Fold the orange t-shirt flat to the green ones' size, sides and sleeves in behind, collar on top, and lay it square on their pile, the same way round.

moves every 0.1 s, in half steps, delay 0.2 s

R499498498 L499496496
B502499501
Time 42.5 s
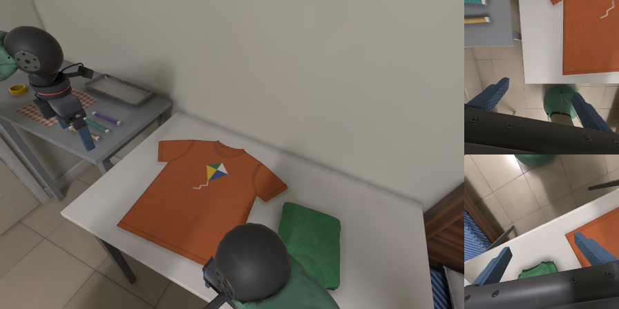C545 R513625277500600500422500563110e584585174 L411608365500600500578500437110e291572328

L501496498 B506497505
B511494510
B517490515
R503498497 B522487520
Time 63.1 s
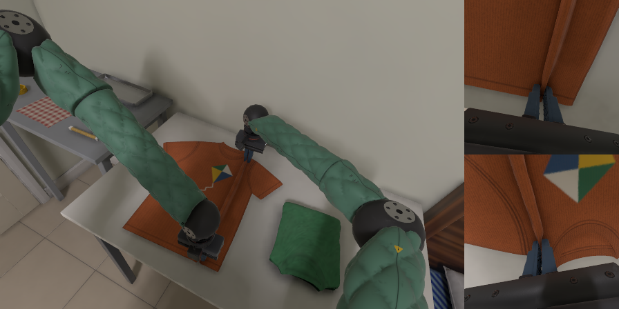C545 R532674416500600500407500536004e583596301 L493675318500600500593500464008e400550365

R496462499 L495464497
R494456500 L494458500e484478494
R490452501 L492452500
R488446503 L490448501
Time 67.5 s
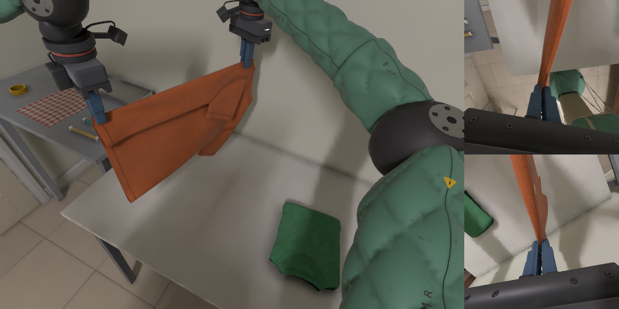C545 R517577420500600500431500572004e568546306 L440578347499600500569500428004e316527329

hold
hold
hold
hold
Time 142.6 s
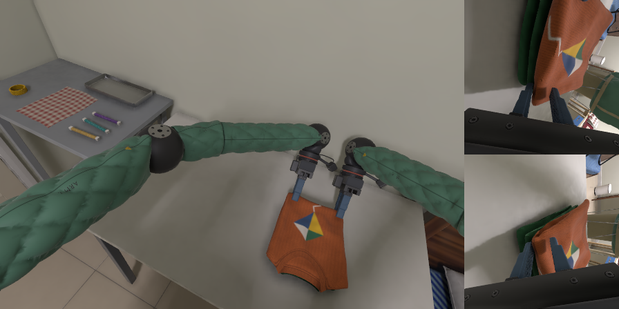C545 R599660348474571434474429434030e619570266 L566660362474571434474429434030e464599349

R506476521504500499500 L503476520504500499500
R506472521508500498500 L503472520508500498500
R506466521511500495500 L503466520511500495500
R505462517513500494500 L502462516513500494500
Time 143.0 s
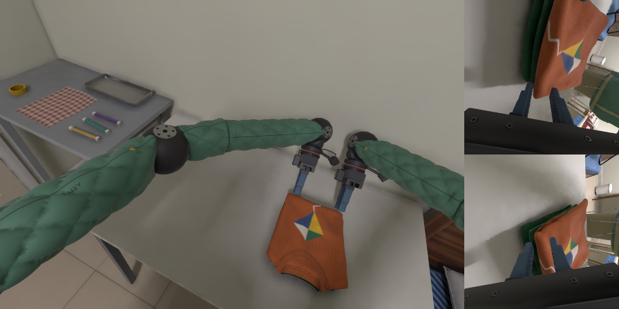C545 R601657352474572435474430433030e618570269 L568657366475572435474431433030e467597347

R505458509517500493500 L499460513517500493500
R505456503520500490500 L495458505521500492500e495464505
R506448500522500490500 L493450506522500490500
R506442498524500489508 L491442505524500489508
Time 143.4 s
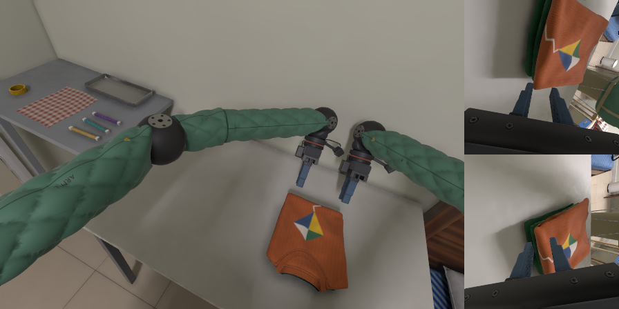C545 R603650356477579443471439426030e619565266 L569650369478579443471439426030e465591349

R508440498526500491500 L491440505526500489500
R507438496525500491511 L488438503525500491516
R507438494523500492500 L487440499523500492500e483452507
R506440492522500490508 L487440499522500490508
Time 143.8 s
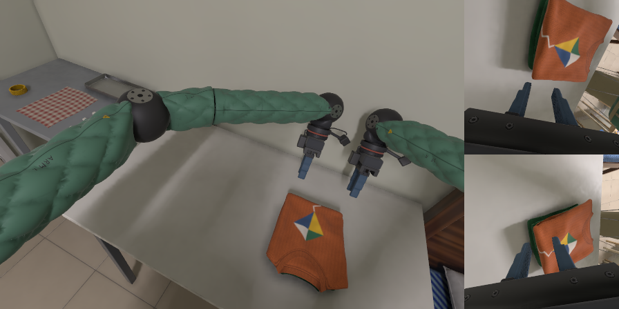C545 R605638356483589458467455417046e623557257 L568638370484590459467456417046e456579355

R506440490522500490500 L486438495520500490500
R503440487521500492508 L484440494521500492508
R500442485519500493500 L483442492519500493500
R501442481519500493508e511484464 L483442490519500493508
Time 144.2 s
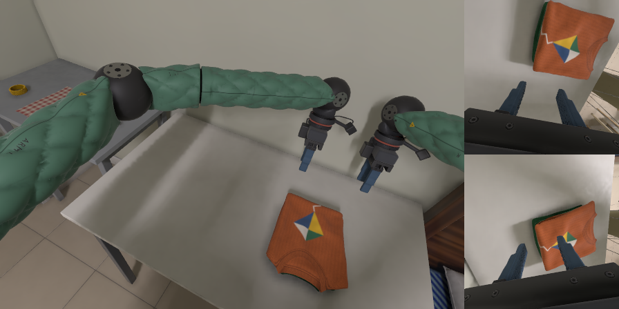C545 R606626354490596473465471411061e627550246 L565626370489596473465471411062e447567358

R501444479517500493500e509482466 L482446486517500493500e483464498
R502444477517500493508e509486464 L479444485517500493508e481460499
R499444475517500493500e509488464 L480446481517500493500
R497450474513500494509 L478450481513500494508
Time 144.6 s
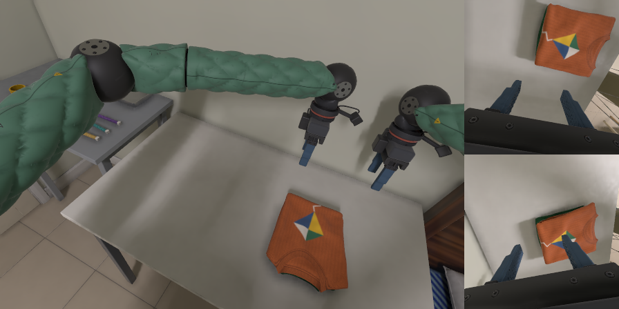C545 R607615350495599486464485408077e631545235 L562615368494599487464485408078e440557359

R497454474511500495500 L480454481511500495500
R498460478510500497508 L481462484509500495508
R499466480508500498500 L483466484507500496500
R497472482504500499508 L488472485504500499508
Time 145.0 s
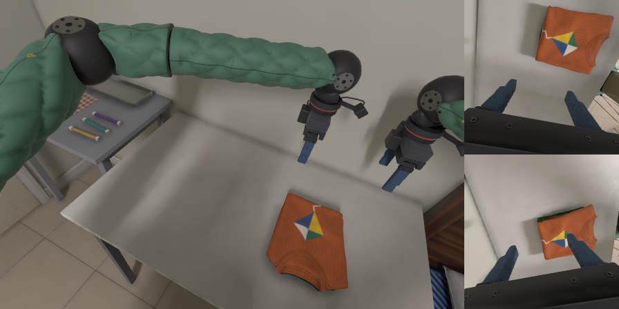C545 R607606345499600496463496407094e633541224 L559606364498600497464496407094e433549359

R496480485504500499500 L489480489504500499500
R497484488502500499508 L490484492502500499508
R496488493 L492488494
R495490497
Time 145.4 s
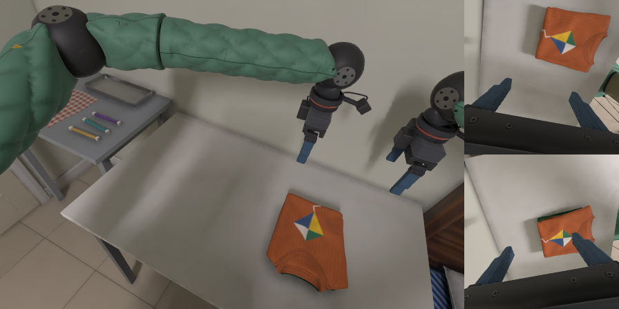C545 R607601342500600500463500407110e634541219 L556601362500600500464500407110e430545359

hold
hold
hold
R497496497
hold
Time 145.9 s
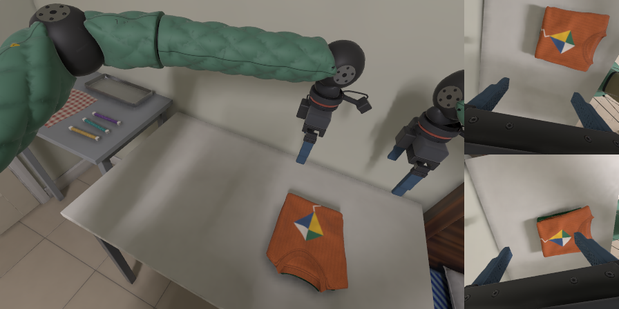C545 R607600342500600499463499407110e635541218 L556600361500600500464500407110e429544359

hold
hold
hold
hold
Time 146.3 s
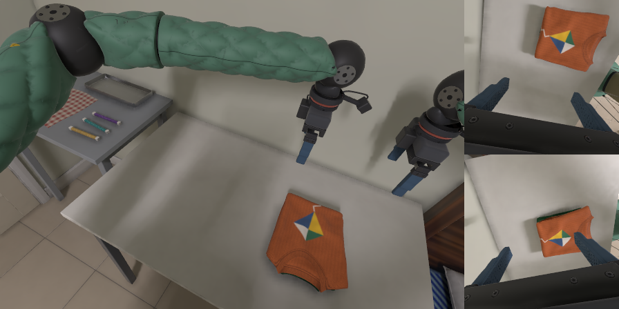C545 R607600341500600500463499407110e635541217 L556600361500600500464500407110e429544359

hold
hold
hold
hold
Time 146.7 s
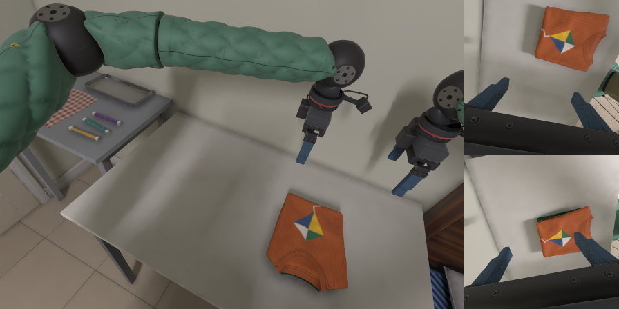C545 R607600341500600499463499407110e635541218 L556600361500600500464500407110e429544359

hold
